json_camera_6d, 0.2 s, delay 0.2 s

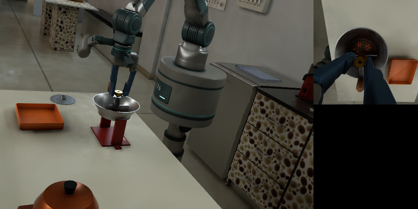R -151 -46 1153, -21 91 35, -96 -12 -26, 29. Camera 580, 22 -91 -35
{"arm": {"position": [-0.151, -0.046, 1.153], "rotation": [0.192, 0.390, -0.901, -0.958, -0.125, -0.258], "gripper": 0.029}}

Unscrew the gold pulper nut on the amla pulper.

{"arm": {"position": [-0.151, -0.046, 1.153], "rotation": [0.210, 0.393, -0.895, -0.954, -0.119, -0.275], "gripper": 0.000}}
